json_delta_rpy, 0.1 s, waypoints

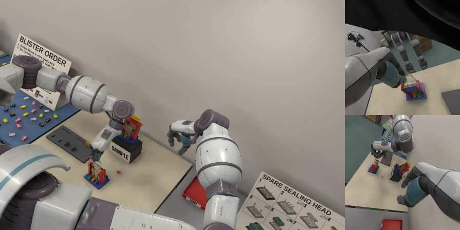R 617 -325 330, 1 0 -100, 27 96 0, 16, tips 22 32 153, 23 84 155, 9 54 92. L 465 -28 170, -10 10 -99, 98 16 -9, 0, tips 21 -47 153, 25 -64 155, 9 -55 79. Base. Camera -224 -643 1274, 69 30 -66, 53 -83 17

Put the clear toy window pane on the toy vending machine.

{"right": {"position": {"x": 0.7, "y": 0.7, "z": 0.1}, "rotation": {"roll": 0.0, "pitch": 0.2, "yaw": 0.5}, "thumb": {"thumb_x": -0.2, "thumb_y": -0.5, "thumb_z": 0.0}, "index": {"index_x": -0.3, "index_y": 0.9, "index_z": -0.1}, "middle": {"middle_x": 0.0, "middle_y": 0.1, "middle_z": 0.2}}, "left": {"position": {"x": -3.4, "y": -2.1, "z": -4.0}, "rotation": {"roll": 0.0, "pitch": 0.2, "yaw": 0.0}, "thumb": {"thumb_x": 2.2, "thumb_y": -15.5, "thumb_z": -5.2}, "index": {"index_x": 2.8, "index_y": 16.6, "index_z": -6.4}, "middle": {"middle_x": 0.0, "middle_y": 0.0, "middle_z": -0.1}}, "base": {"forward": 0.0, "left": 0.3, "turn_left": 0.0}}
